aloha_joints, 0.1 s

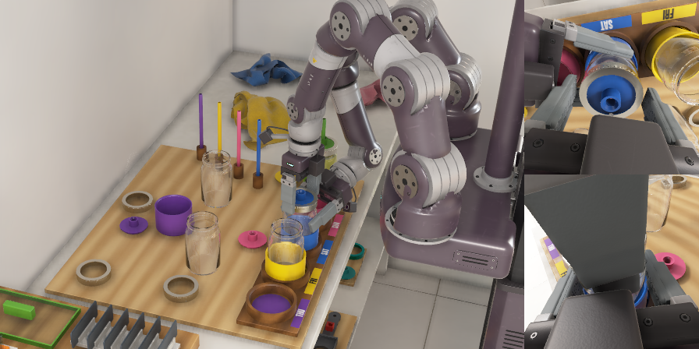R joints 7 41 67 95 -62 -80 -21, 335 -26 106, 46 82 -34, 87 -49 0, 75. L joints -38 21 34 102 0 23 -162, 336 -24 157, 0 0 -100, 33 94 0, 84. Torso joints 741. Base. Camera -24 1515 1211, 24 -81 -53, -96 -29 2
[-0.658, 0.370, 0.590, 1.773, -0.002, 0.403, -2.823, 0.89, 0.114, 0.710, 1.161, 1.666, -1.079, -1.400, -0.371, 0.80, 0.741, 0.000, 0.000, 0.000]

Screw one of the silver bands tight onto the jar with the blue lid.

[-0.656, 0.368, 0.596, 1.778, 0.012, 0.389, -2.908, 0.92, 0.115, 0.712, 1.160, 1.664, -1.081, -1.399, -0.369, 0.68, 0.741, 0.000, 0.000, 0.000]
